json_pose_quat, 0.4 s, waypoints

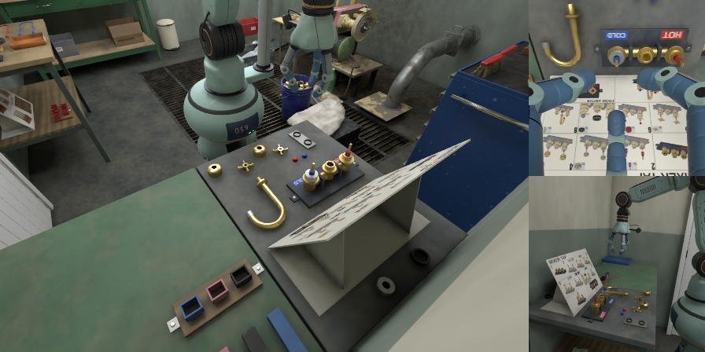R 424 -4 318, 1 0 -100, 51 86 0, 43, tips 0 -30 146, 25 15 147, -26 15 146. Base. Camera 827 -408 600, -57 39 -72, 57 82 0
{"arm": {"position": [0.424, -0.004, 0.318], "rotation": [0.005, 0.267, 0.964, -0.001], "gripper": 0.043, "thumb": [0.000, -0.030, 0.146], "index": [0.025, 0.015, 0.147], "middle": [-0.026, 0.015, 0.146]}, "base": [0.000, 0.000, 0.000]}

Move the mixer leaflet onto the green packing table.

{"arm": {"position": [0.424, -0.004, 0.317], "rotation": [0.003, 0.267, 0.964, -0.001], "gripper": 0.044, "thumb": [0.000, -0.030, 0.147], "index": [0.026, 0.015, 0.147], "middle": [-0.026, 0.015, 0.147]}, "base": [0.037, 0.000, 0.000]}
